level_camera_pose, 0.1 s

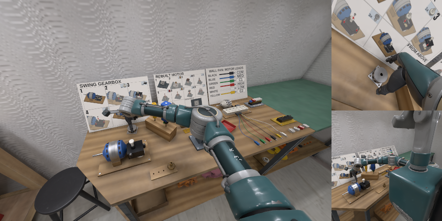R -211 467 498, 0 100 0, -32 0 95, 93, tips 15 -7 124, 24 100 126, 6 103 125, -10 41 66, -22 39 59. Base. Head -9 36. Camera 1361, 0 59 81, 100 0 0
R447617374500600500468500595093t500500500i500500500m500500500r500500500l500500500 B500500500 E500500

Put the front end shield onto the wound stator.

R447621374500600500468500595076t500508500i500493499m500488500
